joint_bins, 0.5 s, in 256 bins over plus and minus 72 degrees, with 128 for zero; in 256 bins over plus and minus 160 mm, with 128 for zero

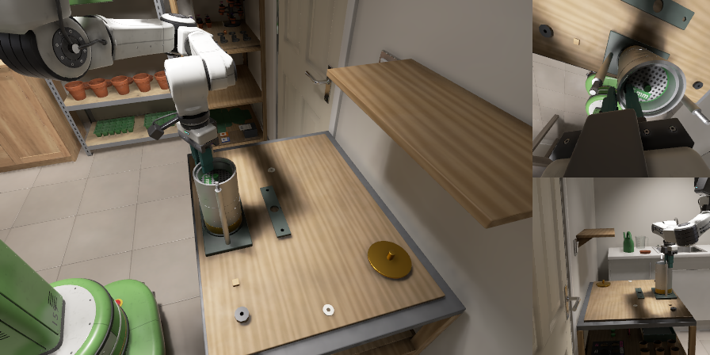R joints -48 79 100 142 -75 -93 -114, 549 -81 203, 0 0 -100, 34 -94 0, 19. Torso joints 548. Base. Camera 467 -651 658, 30 68 -67, 91 -42 -2

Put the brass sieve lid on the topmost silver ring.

129 130 123 129 123 126 127 81 128 128 128 128
